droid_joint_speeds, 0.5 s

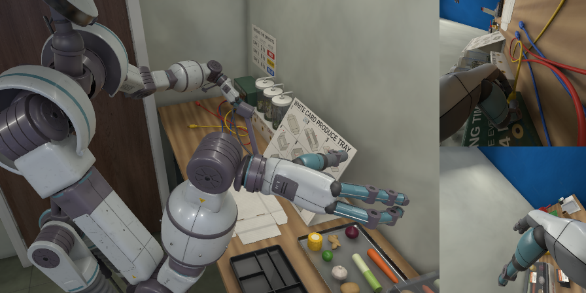R joints 40 9 21 135 6 -83 80, 662 -403 1327, 91 35 -20, 35 -93 -2, 119, tips 21 -14 152, 30 130 154, 6 130 155. L joints 15 58 17 48 109 -76 -145, 517 857 840, 64 14 -75, -25 97 -3, 4, tips 30 -39 132, 28 -71 134, 8 -56 78. Torso joints 538. Base. Camera 445 -931 1730, -3 85 -53, 100 0 -6

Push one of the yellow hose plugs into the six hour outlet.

[0.00, 0.00, 0.01, 0.01, 0.01, -0.01, 0.00, 0.00, 0.000, 0.000, 0.000, 0.000, 0.000, 0.000, 0.000, 0.000, 0.000, -0.13, 0.00, 0.09, 0.09, 0.03, 0.01, 0.01, 1.00, 0.000, 0.000, 0.000, 0.000, 0.000, 0.000, 0.000, 0.000, 0.000, -0.001, 0.001, 0.000, -0.004]
